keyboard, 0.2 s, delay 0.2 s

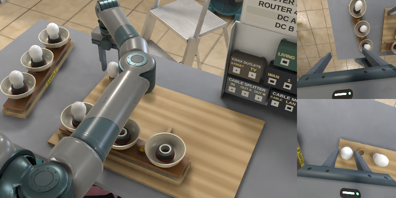R -140 997 1188, 0 100 0, 93 0 -38, 62. L -591 713 1193, 0 100 0, 90 0 -43, 128. Base. Camera 1917, 0 70 72, 100 1 0

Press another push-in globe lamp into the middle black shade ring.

R> f1 w1 x27
